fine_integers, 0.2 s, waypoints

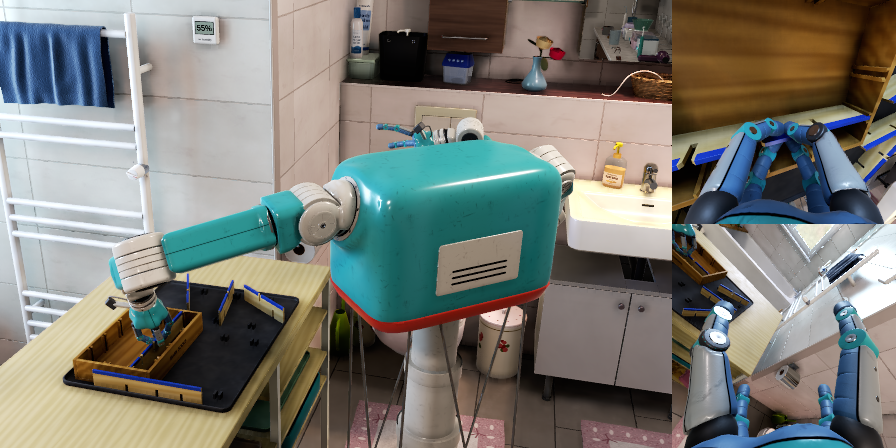R 440 -121 1201, 59 75 -30, 79 -61 1, 126, tips 0 -73 123, 72 0 123, 0 72 123, -72 0 123. L 364 519 852, 26 -24 -94, 96 11 24, 4, tips 0 8 123, 8 0 122, 0 -10 122, -10 0 123. Base. Camera -1138 797 1754, 83 -41 -38, -43 -90 1
44035,-12076,120067,-19655,-9699,-14441,12610,0,-7254,12322,7237,0,12328,0,7237,12328,-7237,0,12328,36441,51935,85209,18850,20444,74,427,0,766,12306,800,0,12196,0,-1001,12246,-1017,0,12269,0,0,0

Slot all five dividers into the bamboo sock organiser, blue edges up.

44123,-11952,120088,-19663,-9708,-14436,12610,0,-7253,12323,7235,0,12329,0,7235,12329,-7235,0,12329,36309,51999,84692,18897,20496,15,793,0,1018,12305,1057,0,12196,0,-1258,12244,-1275,0,12271,6,0,0
